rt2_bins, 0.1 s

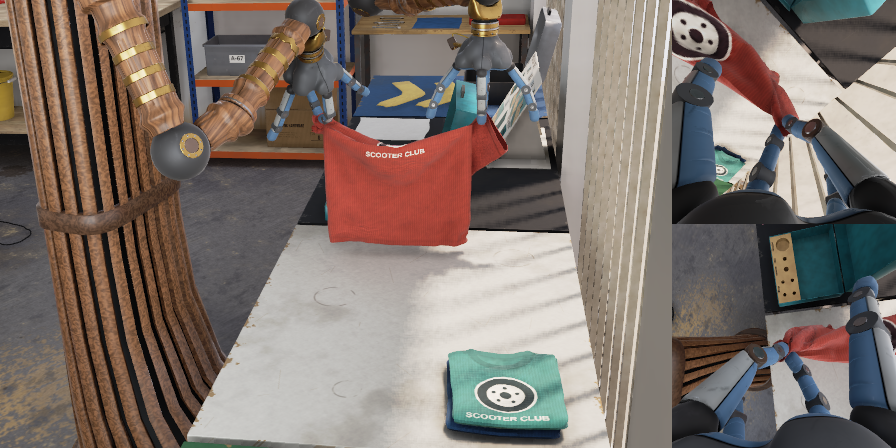R 340 207 343, -13 48 -87, 74 -53 -41, 0, tips 0 -4 178, 124 0 174, 0 15 176, -124 0 174. L 701 302 343, 0 0 -100, -17 98 0, 0, tips 0 10 182, 116 0 177, 0 -8 183, -115 0 177. Base. Camera 1160 -1630 911, -36 85 -39, 92 38 -3

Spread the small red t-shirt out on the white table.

0 128 128 123 128 128 128 255 128 128 128 128 128 128 128 128 128 128 128 128 128 128 123 128 128 128 255 128 128 128 128 128 128 128 128 128 128 128 128 128 128 128
